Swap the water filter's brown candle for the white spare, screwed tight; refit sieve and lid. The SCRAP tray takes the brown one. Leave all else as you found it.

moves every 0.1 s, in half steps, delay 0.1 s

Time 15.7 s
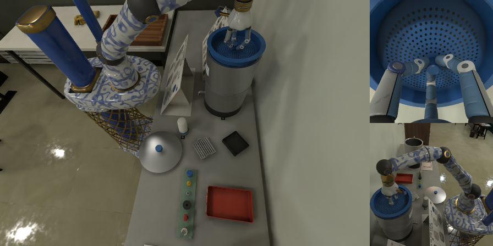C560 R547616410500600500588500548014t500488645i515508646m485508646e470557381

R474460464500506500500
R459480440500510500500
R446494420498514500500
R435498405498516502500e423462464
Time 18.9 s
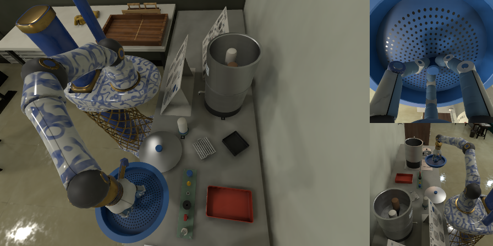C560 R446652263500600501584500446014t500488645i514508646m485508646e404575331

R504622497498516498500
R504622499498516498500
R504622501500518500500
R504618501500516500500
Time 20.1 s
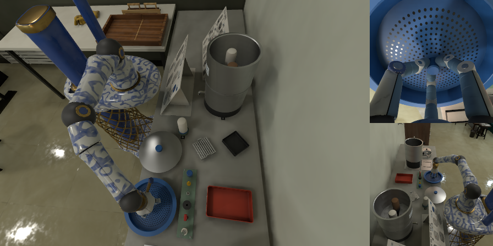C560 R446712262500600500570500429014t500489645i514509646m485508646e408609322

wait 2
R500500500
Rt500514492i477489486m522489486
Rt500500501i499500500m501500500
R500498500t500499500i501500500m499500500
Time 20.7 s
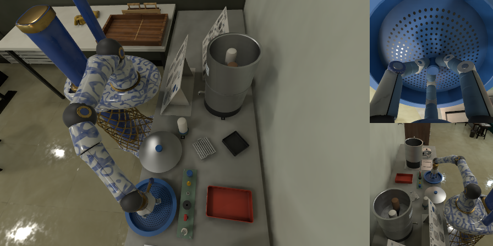C560 R446713262501600500570499429015t500488645i514509646m485509646e408609322

Rt500499500i501501500m499501500
R500488500t500498499i501501499m499500499
R500466502t500498499i501501499m499501499
R500438502500504500500t500489500i507504499m493504499e497450505
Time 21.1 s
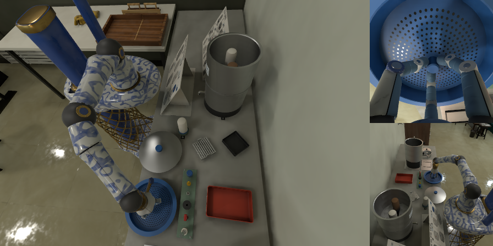C560 R446712262500600500570500429020t500486645i517510647m482510647e408609322

R500414500500508500500t500484501i511506500m488507500
R500396500500516500500t500480502i515508501m485509501
R500384500498526500500t500483501i513507501m487508501
R500380502498532500500i509505500e481434519
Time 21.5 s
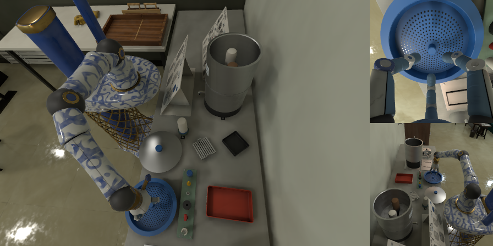C560 R446694262500600499565499424045t500470646i526515646m473515646e406595324

R500378502498532500500m496502500e483440521
R499378504498532500500e484444523
R502378512498534500500e488444526
R503380520498536498500e495436531
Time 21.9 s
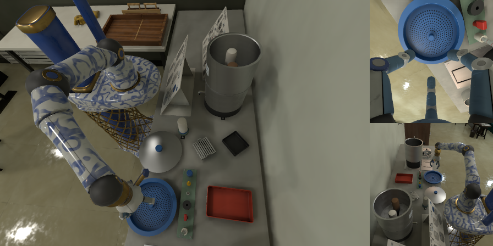C560 R446667263500600496544497410065t500460646i535520646m465520647e402580329

R509384529500538498500
R511388541498540498500
R513392553498540498500
R515398566498542498500
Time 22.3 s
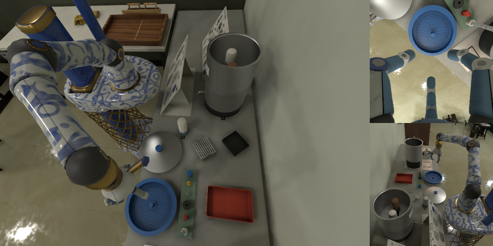C560 R448638271499600493512493401065t500460646i535520646m465520647e401565338

R519412578497542496500
R523422587497540496500
R525432597497540496500
R528444605499540496500e521432598
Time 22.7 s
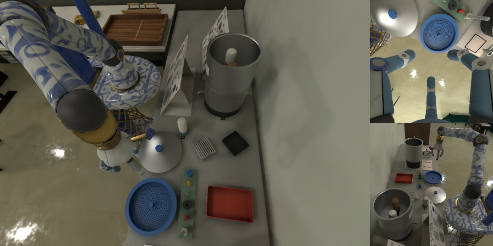C560 R452619288499599490481490402065t500460646i535520646m465520647e401548354

R529454611499538496500
R529462615499536496500
R530470617499534496500
R534478618499532496500
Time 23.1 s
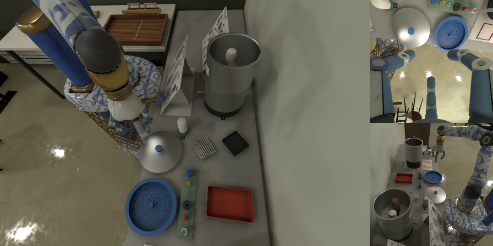C560 R458609313499599488453489412065t500460646i535520646m465520647e407534379

R540484615500532498500e602486659
R548486614499534496500e599510652
R555486610497534494500e571524630
R560488603497534494500
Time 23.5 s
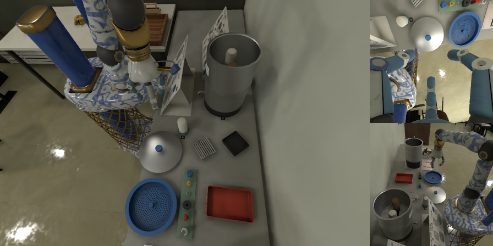C560 R468605338498599485432488428065t500460646i535520646m465520647e427530413

R568490600499534494500
R577492597499534494500
R582494590499534494500e534534559
R589498584499536494500e539534548
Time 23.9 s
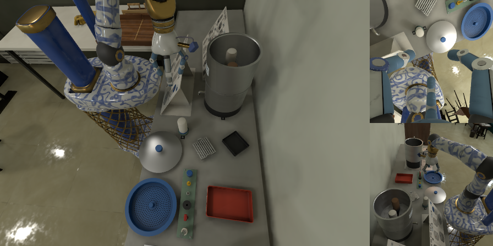C560 R483603360498599483415489449065t500460646i535520646m465520647e438538435

R596500577497534494500e545538541
R601502570497532492500
R606504565497532492500
R608506561499532492500
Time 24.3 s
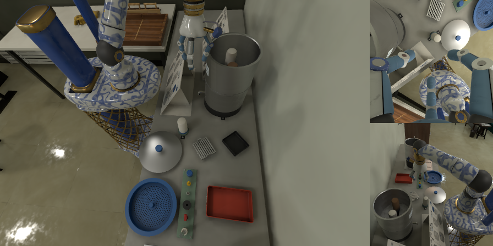C560 R505603376497598481404491474065t500460646i535520646m465520647e448547445

R607506559498532490500
R607506557496530490500
R609506559497530492500
R600516552499528492500
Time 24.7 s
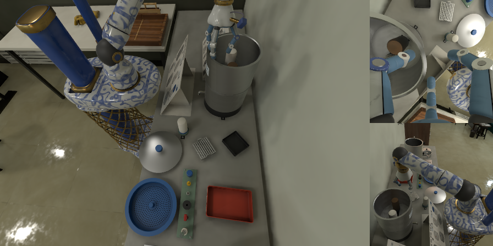C560 R528605389496598478400496498065t500460646i535520646m465520647e462559447

R582530543499524492500
R558548533499516492500
R536572518499508494500
R518578509501504496500e512536520
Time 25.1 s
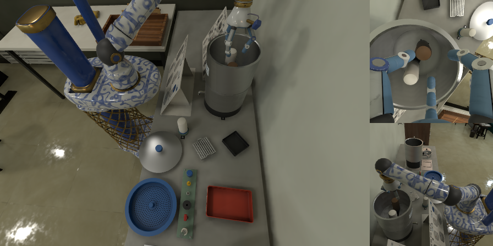C560 R544614398496597477401499515065t500460646i535520646m465520647e474569445

R507568503
R502554500
R500542500
R500526500
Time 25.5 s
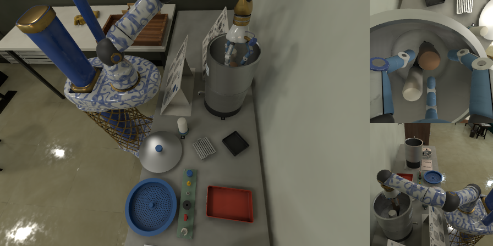C560 R546629398497597478401500516065t500460646i535520646m465520647e476576448

R500510500
hold
hold
R500512500502500500500t500505500i495497500m505498500
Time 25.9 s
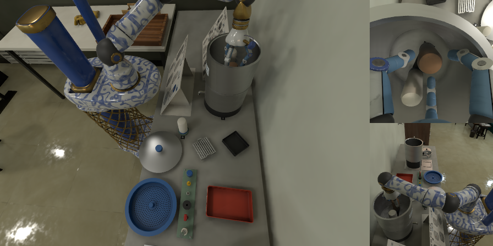C560 R546631399497597478401501516065t500460646i535520646m465520647e476577449

R500522500506500499500t500511500i491494500m510495500
R500524498506500499500t500512500i490494500m511494500
R500518498506500499500t500512500i490494500m510494500
R500512500t500501499i499500499m501499499
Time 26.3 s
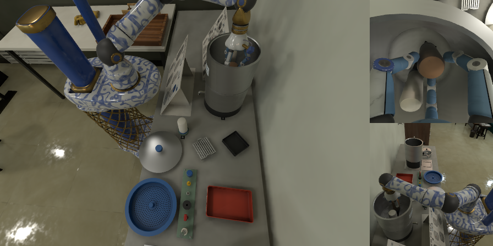C560 R546636398498598481401501516047t500468647i527516647m473516647e476577449

R500508500502492502500t500507497i492496496m507495496
R500508500502454510500t500513495i484491493m515491493
R500504502503416516500t500516494i481488492m518489492e497486492
R500502502503398518500i484486492m519493493
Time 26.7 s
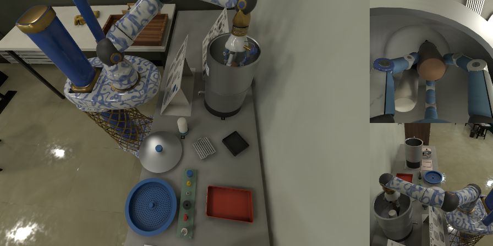C560 R546637398498598483400496492044t500469646i524519645m473511645e476576448

R498500502503392518500i487482492m521497493
R498500502503392518500i488480493m522498493
R498500500503394520500e495478485
R500500500503394520500
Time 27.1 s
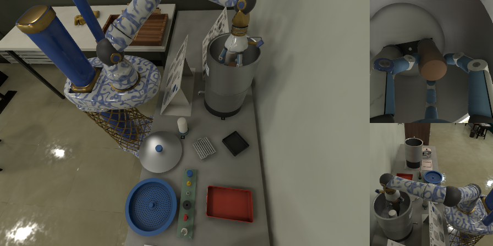C560 R546637399499599483437486423044t500471645i526518646m476514646e474570445

R502500500501392520500t500513496i483482492m517492493
R500500500501394520500
R502502502501394520500e496482478
R502502502503396520500i484482492m518492491
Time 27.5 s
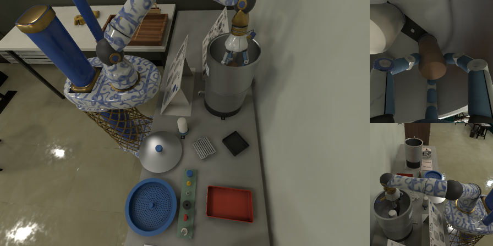C560 R546636398498598483505483402044t500471645i526518646m476515647e473565441

R500502502503396520500
R500502502501396520500i486481493m520493491e499486480
R499500504501394520500
R499502504501396520500
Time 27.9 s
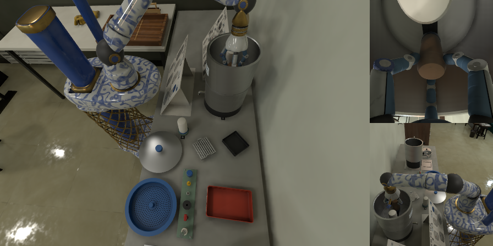C560 R546636398499599483582491444043t500470646i525517644m475514647e471560435

R499502504500394522500
R497500505500394522500t500515494i489482495m521494490
R496502503499394520500e499492482
R494502503499396520500
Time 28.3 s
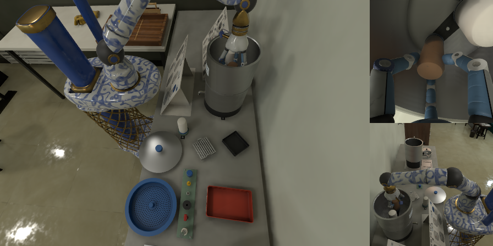C560 R547636398499599484598504521043t500469646i524515643m475514647e471556429

R494500503499396520500t500517494i490484497
R494500503500394522500
R494500501499396520500m519494491
R494502501499396520500i488487495m518493492e500496486
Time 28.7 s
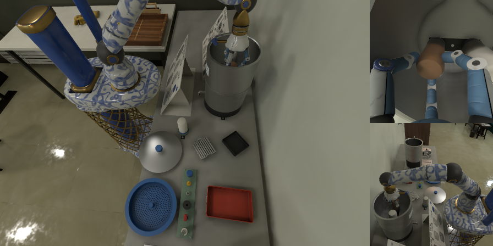C560 R547636399499599484551514585044t500468647i527512644m477515645e470554424

R494502501499396520500t500518493i486489495m515491493
R494500501499396518500
R494500499499396518500t500517493i484490494m513491495
R494500499499394518500
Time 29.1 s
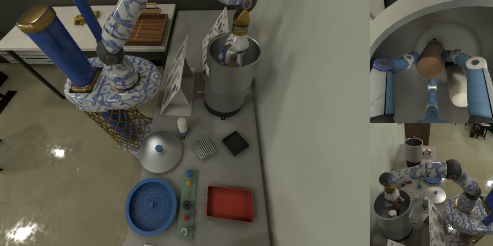C560 R546636399498599484482515597044t500468647i528511645m478515644e470552419

R496500499499394518500
R496500499501396518500t500518493i483490493m512491496e501498484
R498500498501400518500t500518493m511490496
R498500498499420516500
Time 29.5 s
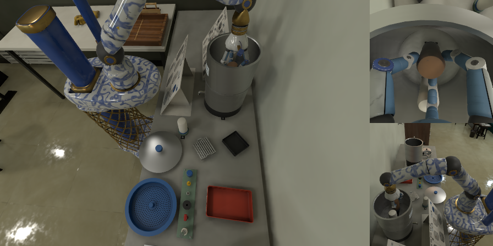C560 R546636399499599484411506545044t500468646i529512647m478515643e469551414

R498500498498442512500t500517494i481489491m510488496
R496504499500452510500e503500459
R496504499500454510500e504504418
R498500498499466506500e507510420
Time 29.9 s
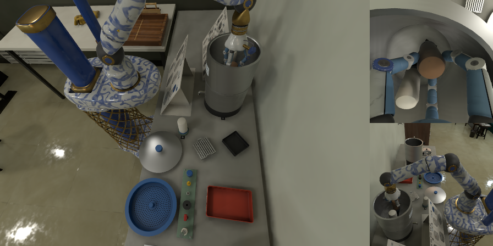C560 R546636399498599484400499505044t500469646i528513647m477515644e469551408

R500500500499484504500
hold
Rm512487495
hold
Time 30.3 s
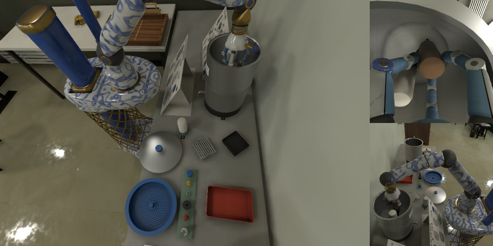C560 R546636399498599484401496489044t500469646i527513647m476515645e470552398

R500502500496502501500t500508498i491494496m506493498
R500502502494500501500t500501500i500501500m501500500
R500502502492500501500t500499500i501501500m499500500
R502502502490502502500t500498500i501501500m499501500
R502502500491524497500t500498500i501500500m498501500
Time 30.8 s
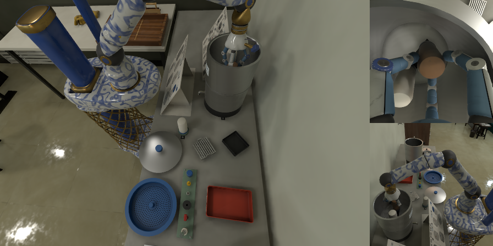C560 R546636399498598481401496489047t500467646i529515647m476516645e470552399

R500500500494566487500t500497500i502501500m498501500
R500500500496594478500i503502499m496501500
R500500500496602476500t500499500
R500500500496604478500t500499500i503503499m496501500
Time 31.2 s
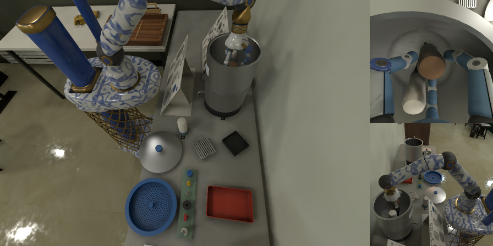C560 R546636399497597478405505532052t500464646i531516647m473517645e470552402

R500500500498604478500t500499500i501502500m497501501
R500500500496604476500t500498500m497501501
R500500500496604476500i500501500
R500500500496604476500t500499501m498500501
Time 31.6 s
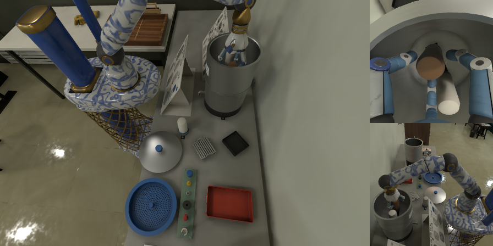C560 R546636399497597478459519589058t500463646i533518647m469519646e470552407

R500500500496602478500
R500500500498602476500
R500500500498602476500
R498500500496604476500
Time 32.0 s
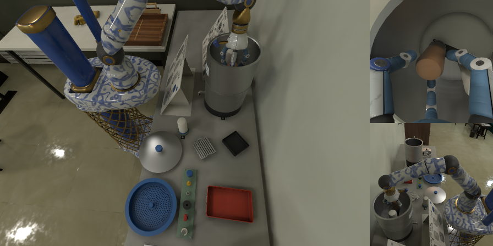C560 R546636399497597478538522590060t500462647i533519647m467519647e470552411

R500502500496602478500
R500500500496604476500
R500500498496602476500
R500500500498602476500
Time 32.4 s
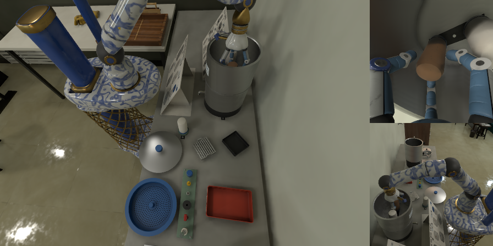C560 R546637399497597477594510533060t500462647i533519647m467519647e470552416

R500500500498604476500
R500500500496604478500
R500500500496602478500
R500502500496602476500e501506530
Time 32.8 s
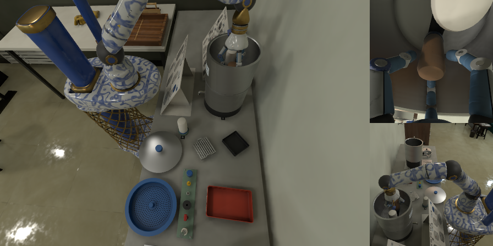C560 R546637399497597478589493455060t500462647i533519647m467519647e470553420

R498500498496604476500
R500500500496602476500
R500500500496602476500
R500500500496604476500
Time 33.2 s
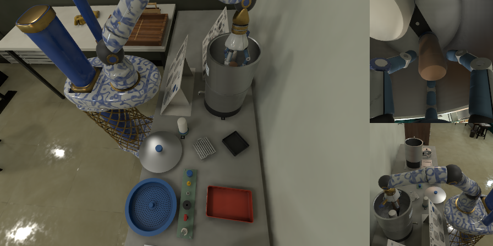C560 R546637399497597478528479406060t500462647i533519647m467519647e471555426

R500500500496604476500
R500502500496602476500
R498500498496602476500
R498500498496602476500
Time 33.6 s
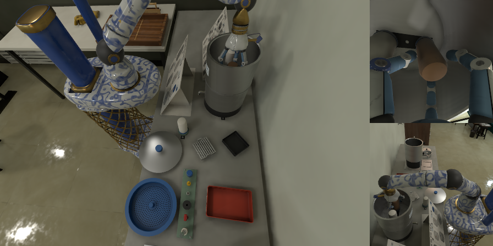C560 R546637399497597478458478412060t500462647i533519647m467519647e471558432

R500500500496602476500
R500502500496604476500e505524530
R500500500496604476500
R500500500497578482500
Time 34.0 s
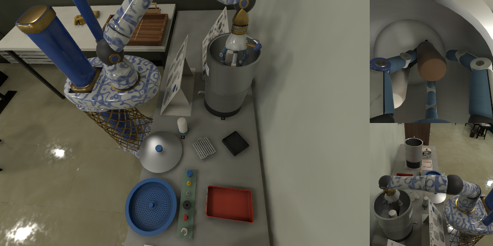C560 R546637399497597478402493480060t500462647i533519647m467519647e472562437

R500500500499536492500
hold
hold
R500500500504498499500t500503500i497499500m503499500
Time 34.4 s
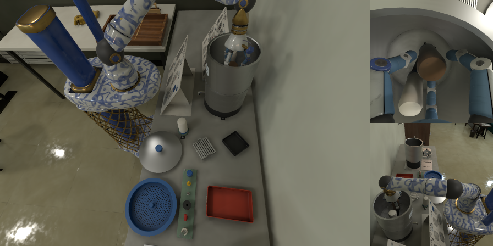C560 R546637399497597477401501516060t500462647i533519647m467519647e472564440

R500500500506498499500t500509500i493496500m508496500
R500498498506500499500t500513500i490494500m511494500
R500498498506492501500t500512500i490494500m511494500
R500500500506456509500t500503499i498499499m502499499
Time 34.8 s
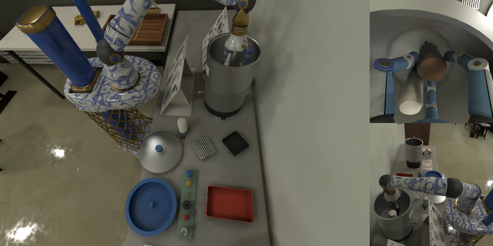C560 R546637399498598481401501516047t500468647i528516647m473516647e472563439

R500500500505416515500t500507496i492495496m507496496
R500502500505398517500t500511494i487491493m513493493
R498500500503394518500t500512495i486490493m515492493
R498498500503394518500i487489494
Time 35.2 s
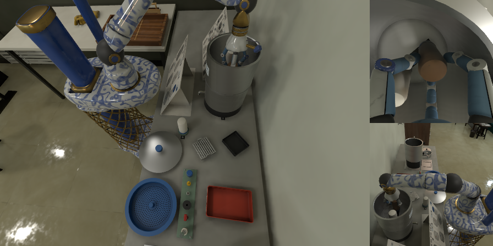C560 R546637398498599483407491463045t500470646i527517646m474515647e472560434

R500498500503396518500
R500498500503396518500t500510497
R500498500501394520500
R500498500501396520500
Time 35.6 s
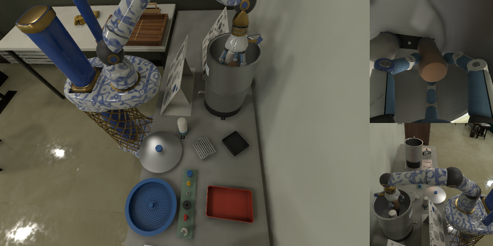C560 R546637399499599483465484408044t500471645i526517646m474515647e471556428

R500498500501396520500
R500498500501396518500i489487495m516492493
R500498500501396520500e501496484
R500500502501394520500i491488496m517494493
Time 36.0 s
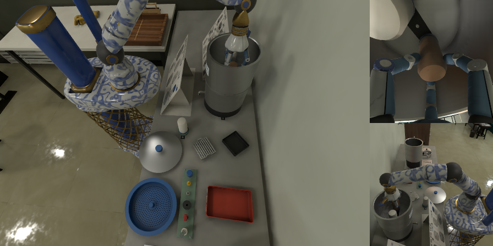C560 R546637398499599483544485411044t500470646i525517645m473514647e470553422

R500500502501394520500
R498498502501396520500
R498500502501396520500t500512496i492489498
R498500502501396520500
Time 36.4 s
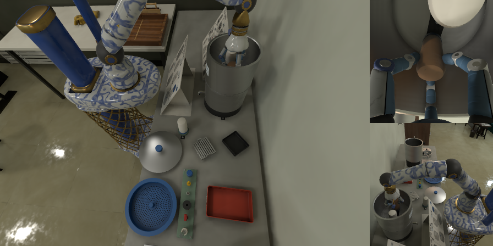C560 R546637398499599483596496471044t500469646i525515644m473514647e470552417

R498498500501396520500
R498500502501396520500
R498500502501398518500
R498500502499396518500
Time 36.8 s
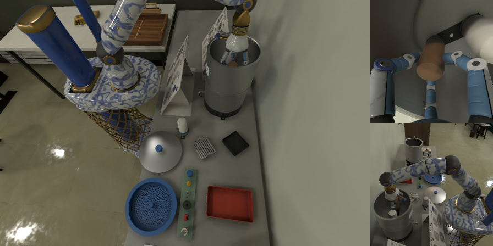C560 R546637399498599484586509549044t500469647i526514644m474514646e470551412

R498500500499396518500
R498500500499396520500i491492498m514495495
R498500500499396520500
R496500501499396518500t500515495i489493497m511494496
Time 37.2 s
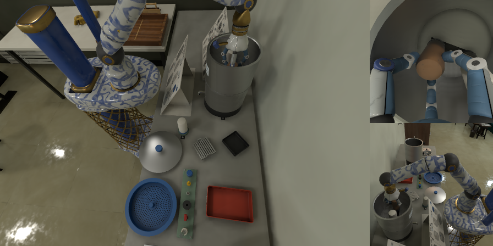C560 R547636399498599484522516596044t500468647i527513645m476514645e470551407

R496500501501394518500
R498500498501396518500t500514495i487493495m510494497e502504489
R498500498499396518500
R498500500499396518500
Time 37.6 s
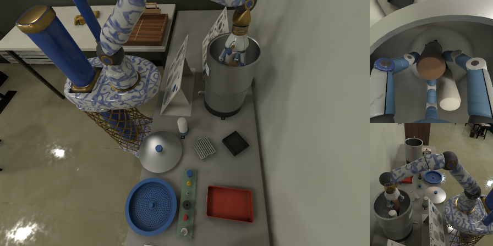C560 R546636399498599484444512582044t500469647i528514647m477515644e470551403

R500500498499396518500t500514495m509493498
R500500498499396518500
R500500498501404518500i486490494m509491498
R500500500500442512500
